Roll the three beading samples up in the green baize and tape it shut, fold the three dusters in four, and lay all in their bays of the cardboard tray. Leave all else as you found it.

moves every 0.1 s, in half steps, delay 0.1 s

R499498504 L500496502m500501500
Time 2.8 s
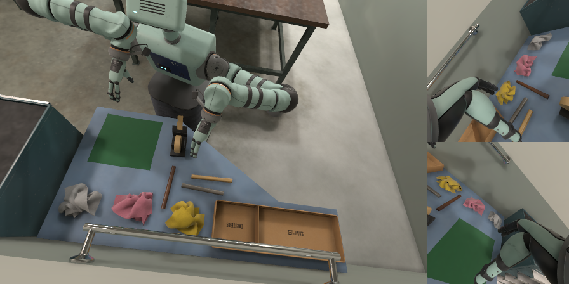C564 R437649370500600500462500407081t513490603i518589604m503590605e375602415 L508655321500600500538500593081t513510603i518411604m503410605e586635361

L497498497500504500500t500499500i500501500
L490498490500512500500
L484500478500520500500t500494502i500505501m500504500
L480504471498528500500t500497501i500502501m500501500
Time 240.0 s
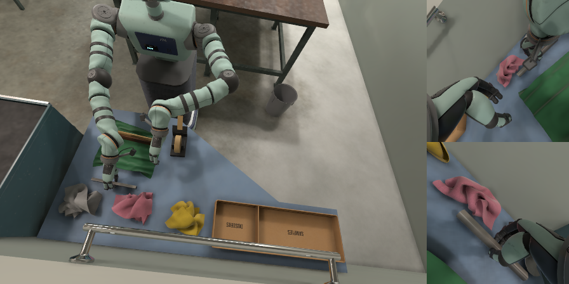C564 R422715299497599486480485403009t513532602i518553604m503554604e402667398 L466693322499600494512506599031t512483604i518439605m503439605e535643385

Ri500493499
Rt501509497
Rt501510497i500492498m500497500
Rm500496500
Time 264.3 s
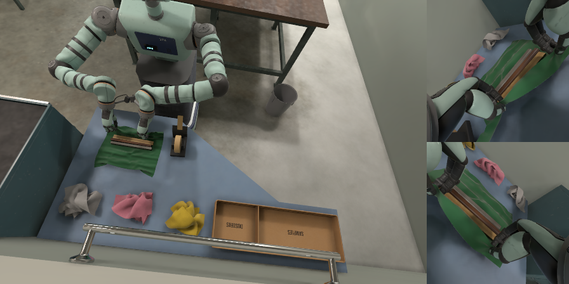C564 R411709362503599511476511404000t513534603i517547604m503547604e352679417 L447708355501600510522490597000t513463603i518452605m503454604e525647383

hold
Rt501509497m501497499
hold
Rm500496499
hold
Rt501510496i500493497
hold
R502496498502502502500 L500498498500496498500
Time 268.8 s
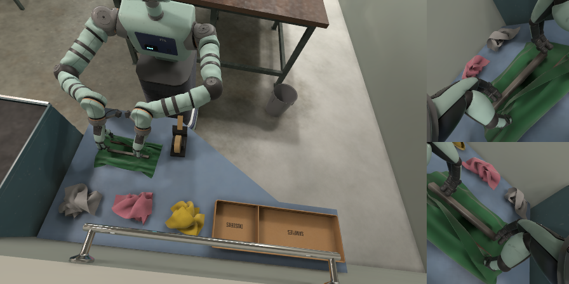C564 R408710344509599511477513404039t512514604i518565605m503565605e357680413 L445709337497599512520489597039t512486605i518435605m503433605e520650382

R501498513489500502500t500498500i500502500m500502500 L501498513491500502500t501502500i500498500m500499500
R501500513491500502500t500494500i500506500m500506500 L503500513489500504500t501506500i500494500m500495500
R502500511491500502500t500498500i500502500m500502500 L503500513489500504500t500502500i500498500m500498500
R502502509489500502500t500494500i500506500m500506500 L502502511489500502500t500506500i500494500m500494500
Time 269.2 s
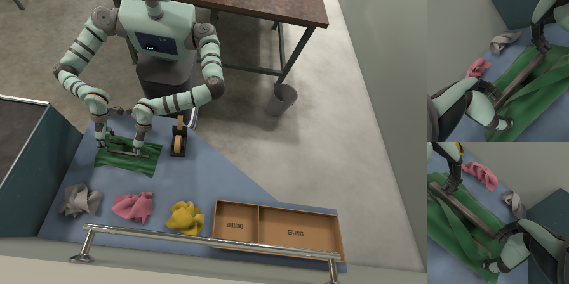C564 R408710346507600503477505403047t512509604i518569605m503569605e356682416 L445709339495600504520497598047t513491605i518431605m503431605e522650382

R501504506487500503500t501498500i500502500m500502500 L501504506487500501500t500503500i500498500m500497500
R501504504489500504500t501495500i500505500m500505500 L501504504489500502500t500505500i500495500m500495500
R501504504494500501500i500503500 L501504504493500503500
R501502504496500499500t500497500
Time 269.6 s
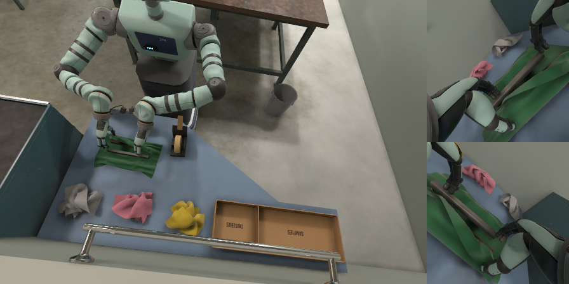C564 R408711346504600495477496403056t513505604i518574605m503574605e354684418 L445711339493600495520506598057t513495605i518426605m503426605e524652383

hold
hold
hold
R502496500t500498500i500502500m500502500 Lt500502500i500499500m500499500
R502494498 L502496500
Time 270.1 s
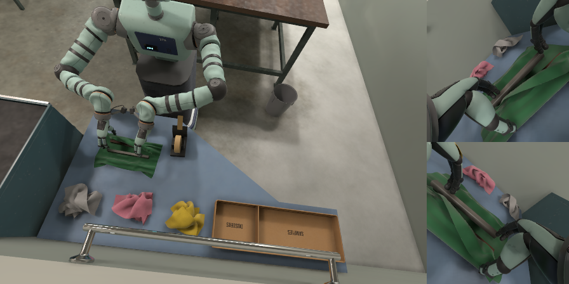C564 R408712347505600493477494403062t513502604i518576605m503577605e354685419 L445711340493600494520507598062t513498605i518423605m503424605e524652383

R505494497t500498500i500502500m500502500 L506496499t500503500i500497500m500497500
R507496495t500497500i500503500m500503500 L509496498m500497500
R507496495500498502500t500498500i500502500 L509496498500498500500t500502500i500497500m500497500
R507494495t500496500i500504500m500504500 L507496497t500503500i500497500m500497500
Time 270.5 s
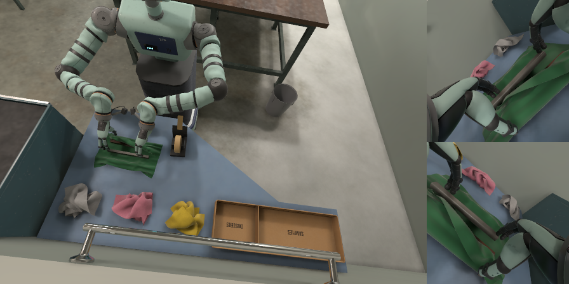C564 R409712345505600493477494403068t513499604i518580606m503580605e355684418 L446711339493600494520507598068t513501605i518421605m503421605e525652383

R507494495500498500500t500498500i500502500m500502500 L506494499m500497500
R505496495t500495500i500505500m500505500 L506496499t500504500i500497500m500496500
R505496495500498500500t500498500i500502500m500502500 L505496497
R503496495t500495499i500504499m500505500 L503496497500498500500t500503499i500496500m500496500
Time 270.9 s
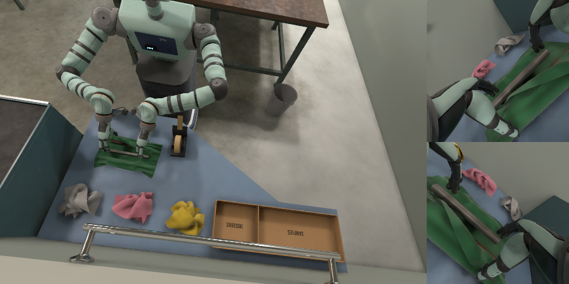C564 R410711344504600493478495403078t513494604i518585605m503584605e356684416 L447711338493600494519507598076t512505605i518417605m503417605e526652383

R501496496502498498500t500498500i500501500 L502496498500498498500
R501500496509498498500t500496499i500505499m501504500 L500502498509500498500t500503499i500497499m500496500
R501504496515498497500 L499506496517500498500
R501506496519500496500 L501506496521500497500i499500500m500499500
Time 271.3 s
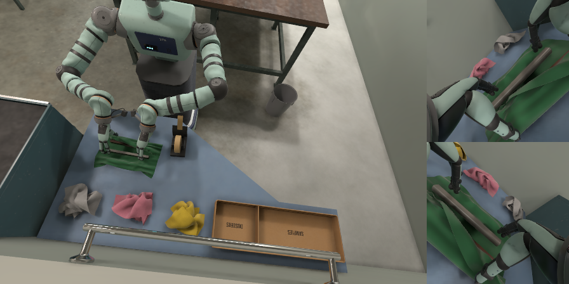C564 R411712342506600498480499402081t513491604i518587605m503588606e357683415 L447712337494600499519502598081t512508604i518414605m503413605e525652383

R500508500524500495500m500501500 L500506498524500495500i500498499
R500506502521500497500t500501500i500501500 L500506500521500497500t500497501i500499500
R501500504513500499500t500505502i500497501m500499500 L501502504513500499500t500492502i500501500m500502500
R501498506t500503501i500497500m500496500 L503498507504500499500t500496501i500499500m500501500
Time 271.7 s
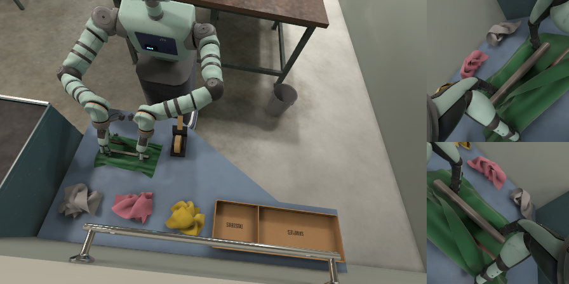C564 R411714342508599514480515403081t513491604i518587605m504589605e360681413 L447714337497599515518486597081t512508604i518415606m503412605e521652382

R500500508502500498500t500504501m500495500 L501496506502500498500t500498500i500503500m500505500
R500498510504500499500t500505500i500498500m500495500 L501496506504500499500t500498500i500501500m500501500
R502498511504500499500i500501499m500495500 L501498506t500501500m500501500
R502500509504500499500t500504500i500502499m500494501 L501498506502500498500t500496500i500504500m500505500
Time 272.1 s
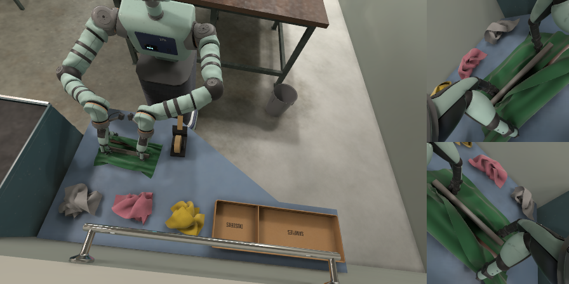C564 R411714344509598516480518404074t513497605i518580607m504585605e360681412 L447714338498598518518483597074t512503605i518417606m503415605e521652382

R500500508m500494501 L502496509504500499500t500497500
R500500508504500499500t500504500i500508498m499494500 Lm500505500
R502500509506500499500m499495500 L501496506502500500500t500498499i500503499m500505500
R502500509t500504500m500495500 L501498506504500499500t500497500i500503500m500505500
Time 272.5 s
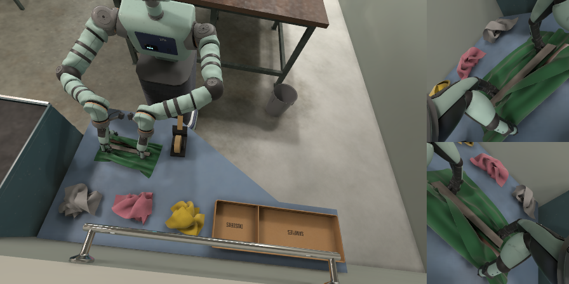C564 R411714345510598519481520404068t513501605i518582606m504580605e360681413 L448714339498598520518481596067t513500605i517421606m503421605e521652382

R500500508504500499500t500504500m500495500 L501498504t500497500i500504500m500505500
R500500508i500499500m500498500 L501496504502500500500t500495500i500505500m500505500
R500500508504502499500t500500499i501500500 L501496504502500500500t500496500
Rt500502500i500494500m500496500 L501496504t500501500i500499500m500501500
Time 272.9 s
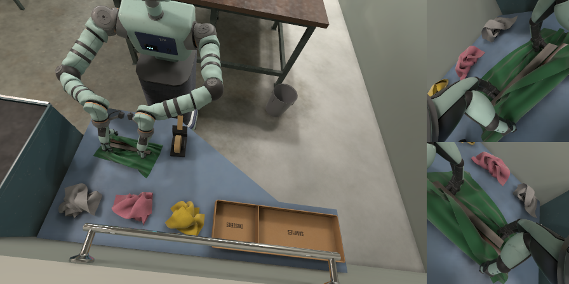C564 R411714347510597521481523405065t513505605i518586605m503577605e359680412 L448714340499597522518478596056t513496605i517427605m503427605e521652382

R501500504502500500500i500489500 Lt500496500i500503500m500502500
Ri500487500 Lt500501500i501500500m501500500
Rt500505500i500499501 Lt500495500i500504500m500502500
Rt499500500i500500501 Lt501490500i500507500m500504500
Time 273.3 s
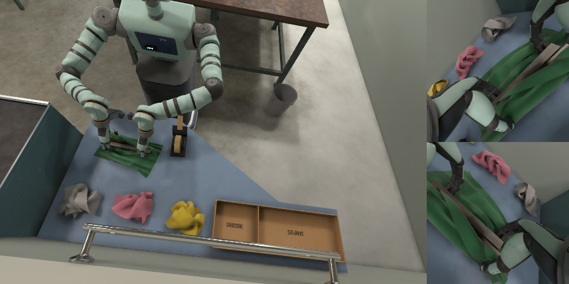C564 R411714347510597522480523405056t513506605i518576605m504573605e359680412 L448714340499597523518478596054t513494605i518428605m504428605e521652382

Rt500501500i500498500 Lt501486499i500509499m500505499
Rt500505500i500493499m500498500 Lt501488498i500508499m500506499
Rt501511499i500490499m500496500 Lt499507500i500494500m500497500
Rt501512499i500490500m500494500
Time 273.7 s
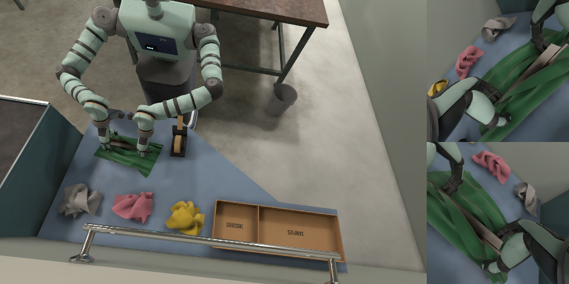C564 R411714347510597522480524405050t513510605i518573605m504572605e359680412 L448714340499597523518478596034t514481604i518437605m504434604e521652382

Rt500508499m500494500
Rt500503500i500496500m500495500 Lt500505500
Rm500495500
hold
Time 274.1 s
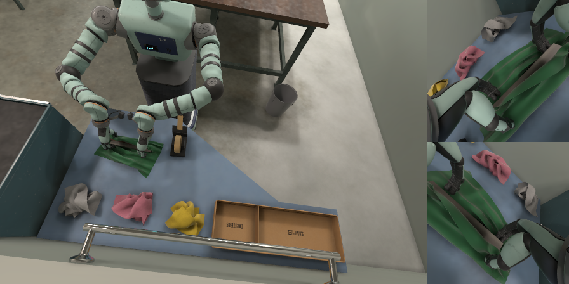C564 R411714347510597522480524405035t513518604i518565605m504566605e359680412 L448713340499597523518478596052t512493605i518428605m503429605e521652382

Rt499500500
Ri500499500
Rm500498500
hold
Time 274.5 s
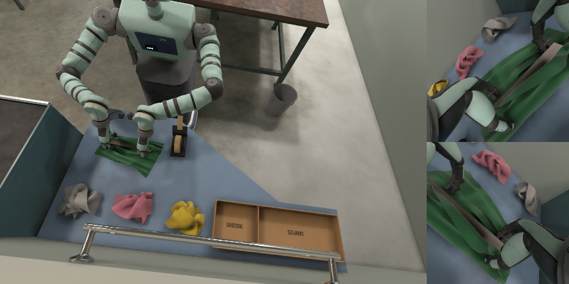C564 R411714347510597522480524405033t513518604i518564605m504563605e360680412 L448713340499597523518478596052t513493605i518428605m503428605e521652382

hold
Lt500501500i500499500m500499500
R500496498t500498500i500501500m500501500
R499494494500498498500t500494500i500505500m500505500 L502494500495500503500
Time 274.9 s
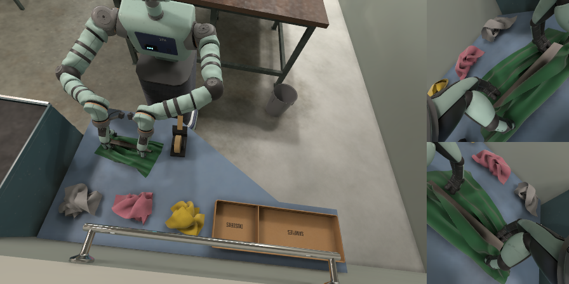C564 R411714347510597522480524405033t513517604i518563605m504563605e360680412 L448713340499597523518478596053t512494605i518428605m503428605e521652382

R500496492t500494500 L502492498493500505500
R500498492498500500500t500489500i500509500m500510500 L502494498491500502500
R499498494496500499500t500498500i500501500m500501500 L500498500491500502500m500499500
R499498496496500499500t500495500i500504500m500505500 Le498498500
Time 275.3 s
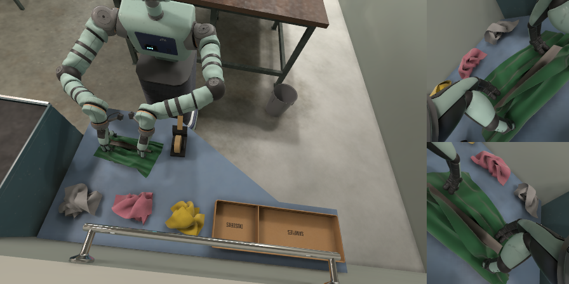C564 R411714345511597522481524405049t513509604i518571605m504570605e360680412 L448713339497598517519483597054t512494605i518427605m503428605e522652382

R501498496496500501500t500499500i500501500m500502500 L502498502498500500500t500501500i500499500m500499500
R500498498t500493500i500507500m500509500 L502496500498500500500
R500498498496500501500t500499500i500501500m500505500 L500496500496500501500t500501500i500499500m500499500
R500498498t500494500i500505500m500510500 Lt500501500i500499500
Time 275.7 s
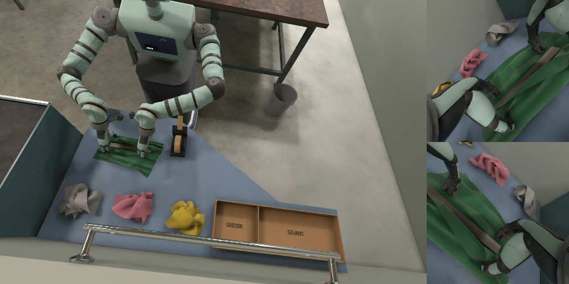C564 R411714343511598519481521404056t513505604i518574605m504573605e361681412 L448713339496599515519486597055t512495605i518427605m503427605e523651382

R500498500498500500500t500498500i500501500m500506500 Lt500502500i500499500m500498500
R500498498498500502500t500493500i500507500m500512500 L502498500498500500500i500499500
R498498498498500502500t500498500i500502500m500507500 Li500499500
R498498498498500500500t500493500i500506500m500511500 Li500499500
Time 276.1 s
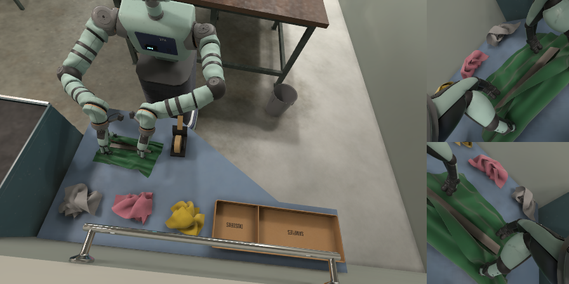C564 R411714342510598517481519404067t513500604i518579606m504581605e361681412 L448713339496599513519488597058t512496605i518426605m503425605e523651383

R500500498498500500500t500497500i500502500m500507500 L500496500498500502500t500501500i500498500m500499500
R501500496498500500500t500493499i500507499m500511499 Li500499500
R501500496498500500500t500497500i500503500m500507499 Lt500501500i500499500
Rt500494499i500506499m500510499 L500496500498500500500
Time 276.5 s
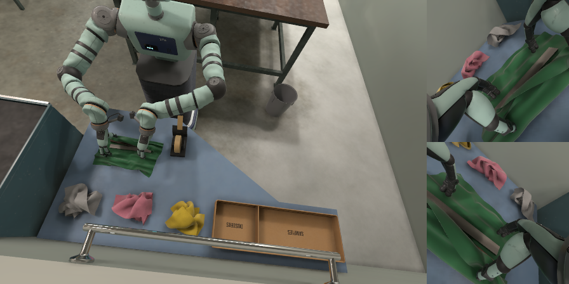C564 R411714341510598515481516403080t512494604i518585605m504590605e361681412 L448713338495599512519489598060t512497605i518424605m503424605e523651383

R500500500500500500500
hold
Rm499501500
Rm499499501
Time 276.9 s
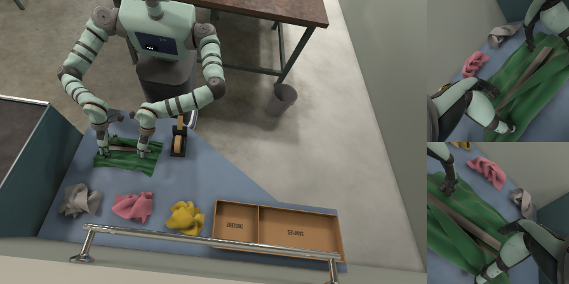C564 R411714341510599514481516403081t512489603i518589604m503596604e361681412 L448713338496599512519489598060t512497605i518424605m503424605e523651383

Rm499498501
Rt500502500i500499500m500494501
R502496502496498501500t500504501i500497501m500493501 L502496502496496501500
R503492505487494501500m500493501 L503492503489494502500t500501500m500499500
R505486505483492502500m500494501 L505488505483494502500
R505484505479492501500m500496500 L505488507479492503500
